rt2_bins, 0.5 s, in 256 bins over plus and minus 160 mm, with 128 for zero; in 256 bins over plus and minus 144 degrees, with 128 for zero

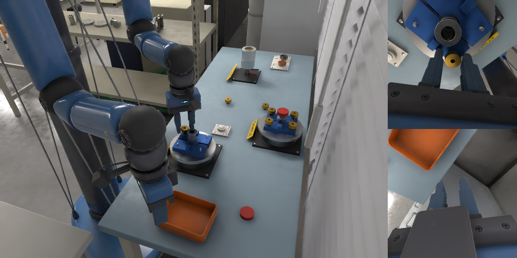R 433 -359 132, 0 -1 -100, 73 -68 0, 24. L 351 -24 91, 0 0 -100, -83 -56 0, 31. Base. Camera 654 -668 643, -31 72 -62, 93 36 -4

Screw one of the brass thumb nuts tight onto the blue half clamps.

0 128 128 128 128 128 128 189 128 128 128 128 128 118 255 128 128 128
